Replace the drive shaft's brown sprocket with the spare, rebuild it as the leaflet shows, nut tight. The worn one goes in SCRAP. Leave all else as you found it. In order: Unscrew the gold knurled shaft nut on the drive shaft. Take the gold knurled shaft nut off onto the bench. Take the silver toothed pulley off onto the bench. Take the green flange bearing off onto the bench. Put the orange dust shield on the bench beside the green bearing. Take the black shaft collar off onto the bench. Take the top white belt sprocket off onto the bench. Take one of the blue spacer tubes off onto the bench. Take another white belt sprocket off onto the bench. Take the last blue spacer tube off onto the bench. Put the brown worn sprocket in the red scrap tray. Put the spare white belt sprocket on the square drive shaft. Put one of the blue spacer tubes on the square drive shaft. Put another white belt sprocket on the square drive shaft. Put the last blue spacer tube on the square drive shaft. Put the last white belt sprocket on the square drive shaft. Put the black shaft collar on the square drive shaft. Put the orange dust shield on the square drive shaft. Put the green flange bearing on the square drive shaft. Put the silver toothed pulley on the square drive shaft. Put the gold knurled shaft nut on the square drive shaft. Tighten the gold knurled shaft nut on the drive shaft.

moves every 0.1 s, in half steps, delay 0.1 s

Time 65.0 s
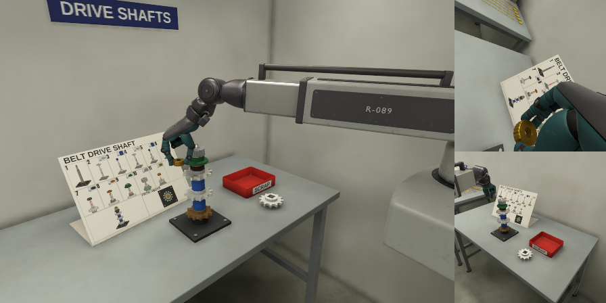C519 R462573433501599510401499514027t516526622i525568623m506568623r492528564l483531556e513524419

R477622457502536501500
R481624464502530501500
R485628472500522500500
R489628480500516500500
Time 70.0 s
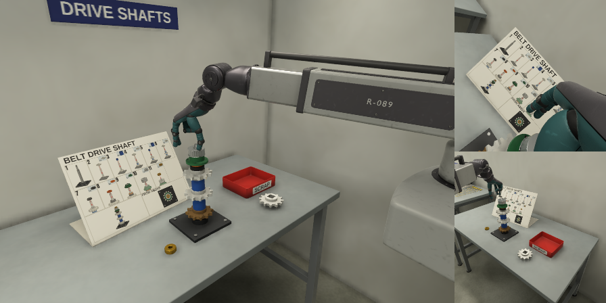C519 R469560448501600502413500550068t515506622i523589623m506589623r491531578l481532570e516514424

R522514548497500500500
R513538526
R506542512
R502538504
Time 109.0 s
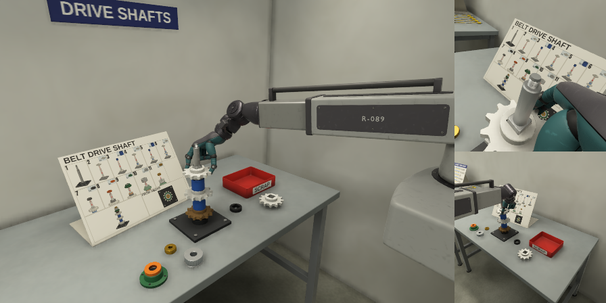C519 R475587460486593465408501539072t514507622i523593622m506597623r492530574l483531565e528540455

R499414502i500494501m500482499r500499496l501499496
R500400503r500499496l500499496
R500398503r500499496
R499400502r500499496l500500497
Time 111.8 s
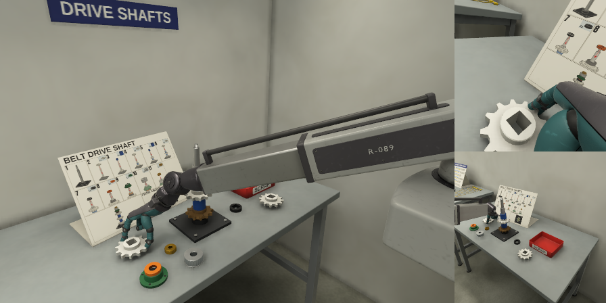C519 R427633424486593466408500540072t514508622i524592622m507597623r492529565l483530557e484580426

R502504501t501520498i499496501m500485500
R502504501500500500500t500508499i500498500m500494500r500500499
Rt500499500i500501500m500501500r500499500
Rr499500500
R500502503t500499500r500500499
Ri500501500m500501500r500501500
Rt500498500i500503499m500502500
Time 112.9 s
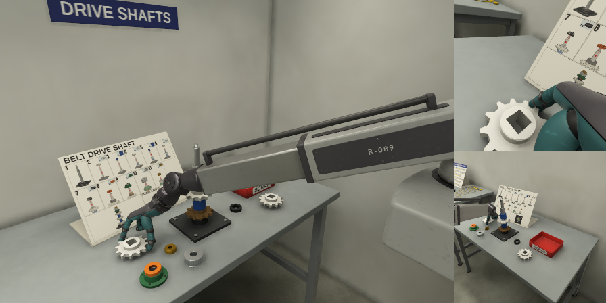C519 R427634424486593466408500540093t515493622i524603619m507605623r492530572l483531563e484580426

Rr500501503l500500505
Rm499500500r500501503
Rr500501503l500501503
Rr500501503l500501503
hold
Rl500501502
R502496501t500501500i500498500m500498500l500501502
R502478501t500505500i500495501m500494500
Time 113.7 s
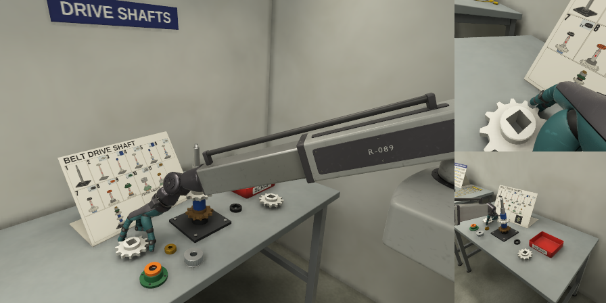C519 R427634424486593466408500540093t515490622i524604619m506605623r492532578l482531569e484580426

R502454501t500508500i500493502m500491500
R500424503t500510500i500491503m500490500
R504400505t500511500i500490503m500489500
R514382512499500502500t500511500i500489502m500489500
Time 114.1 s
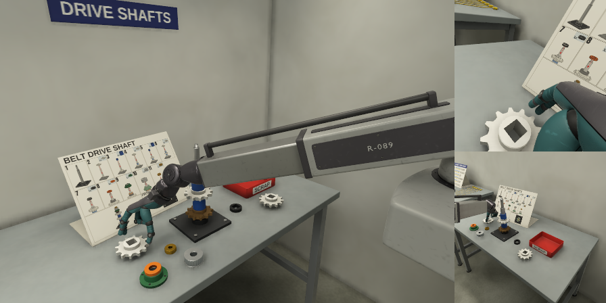C519 R427625424486593466408500540084t515498622i524597621m506596623r492532578l482532570e484572426

R525374520t500509500m500495500
R536374528496500502500t500502500m500496500
R545378534494500501500t501500500i500498500
R553384540494500501500t500501500
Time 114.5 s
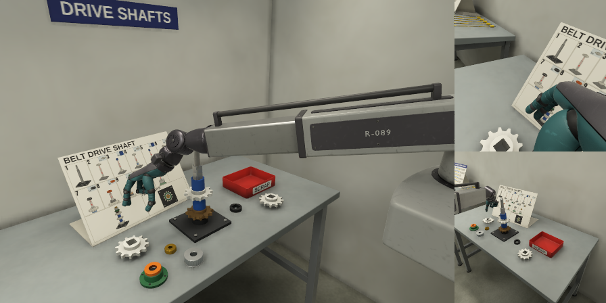C519 R432599427484592465408500540063t515508622i524586623m506587623r492532578l482532570e490550428

R561390546494500501500t500503500
R568398553493498503500t500505500i500497500m500496500r500499499
R574404558493498503500t500501500i499500500m500499500
R584420565492500501500
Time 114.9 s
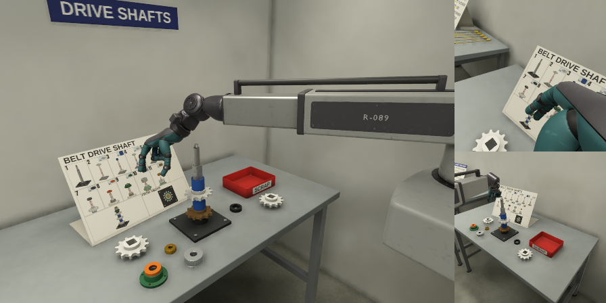C519 R445575436483591462408500540060t515510622i524585623m506585623r492532578l482532570e502530437

R593438569492500501500i500501500
R589472568492498504500r499500500
R581512562493498503500
R563562550494500501500
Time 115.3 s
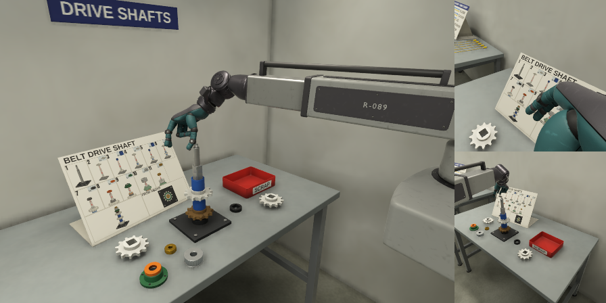C519 R463562449481588457408499540060t515510622i524585623m506584623r492531578l482532570e520521449

R545598534494500501500
R525612520
R510610510
R505588503
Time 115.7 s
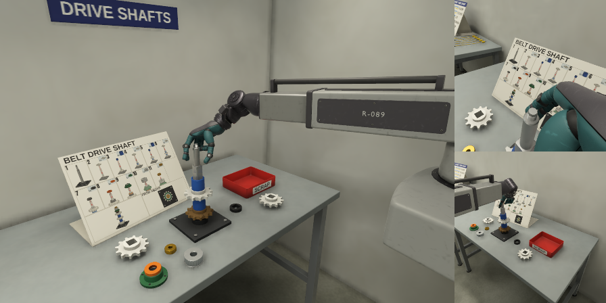C519 R473582457480586454408500539060t515510622i524585623m506584623r491531578l482532570e529541457

R503562502
R502542501
R502532501
R500518503
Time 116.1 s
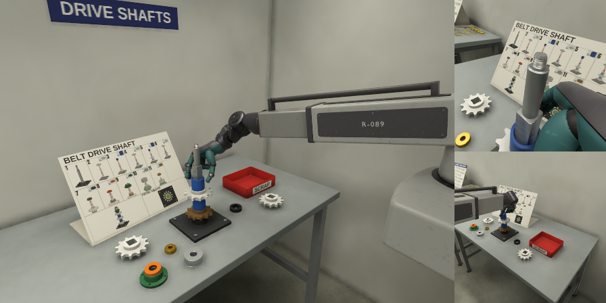C519 R473595457480586454408500540060t515510622i524585623m506584623r491531578l482532570e529549457

hold
hold
R502500501
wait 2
Rt500504500i500497500m500497500
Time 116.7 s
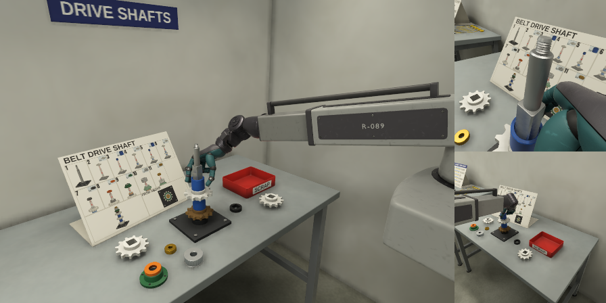C519 R473597457480587454408500540060t515510622i524585623m506584623r491531578l482532570e529551457

Rt500506500i500496500m500495500
Ri500495500
Ri500496500m500495500
Ri500496500m500495500
Rt500501500i500495500m500495500
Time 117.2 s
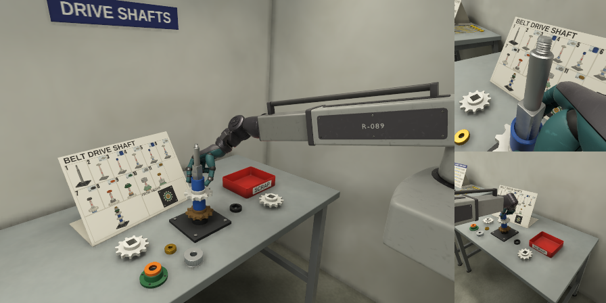C519 R473597457480587454408500540049t515515622i524580623m506579623r491531578l482532570e529551457

Rt500502500i500495500m500495500
Rt500502500i500495500m500495500
Rt500503500i500494500m500495500
Rt500499500i500494500m501500500
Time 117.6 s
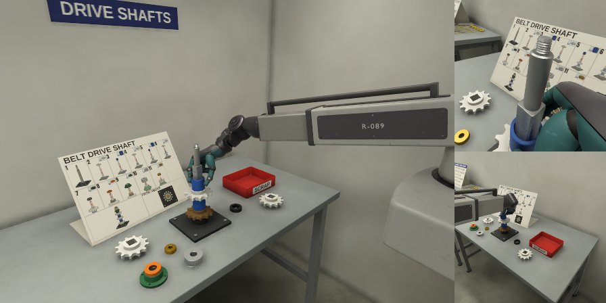C519 R473597457480587454408500540042t515517622i524574623m506573623r491531578l482532570e529551457

Rt500504499i500498500m500498500
Rt501513497i499494499m500494498r500499497l501500498
Rt501522495i499490498m500490497r501499496l501499496
Rt502524493i498488497m500489496r501499496l502499496
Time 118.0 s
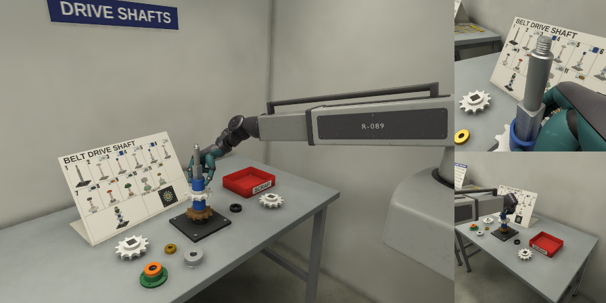C519 R473597457480587454408500540039t515518622i524572623m506572623r491531577l482532569e529551457

R502492501t502524493i498487497m500487496r500499496l502500496
R502476501r500499496l502500496
R500452503i499487498r500499496l501499496
R500426503r500499496l501499496
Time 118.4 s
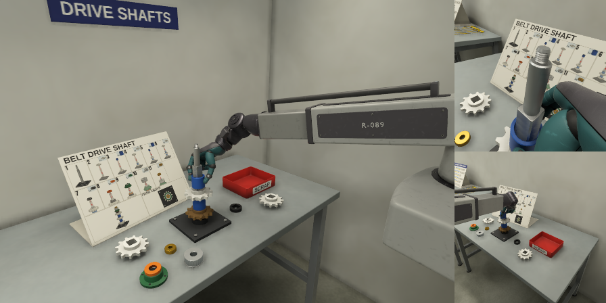C519 R473594457480587454408500540037t515519622i523571623m507572623r492530573l484531563e529549456

R502410501r500499496l500499496
R502404501r500499496
R500402503i498488498r500499496l500500498
R500402503r500500496
